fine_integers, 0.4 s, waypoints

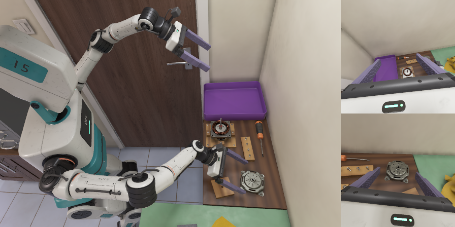R 720 -310 53, 68 -41 -61, -52 -86 0, 128. L 688 23 467, 71 -29 -65, -38 -92 0, 128. Base. Camera 451 -648 970, 5 66 -75, 96 -24 -15
72025,-31007,5344,25239,-7005,12503,12760,68806,2309,46708,26587,-5260,12326,12800,0,0,0

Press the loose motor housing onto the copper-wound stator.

72409,-31180,5029,25245,-6991,12543,12760,68804,2319,46705,26586,-5259,12325,12800,2,2,3
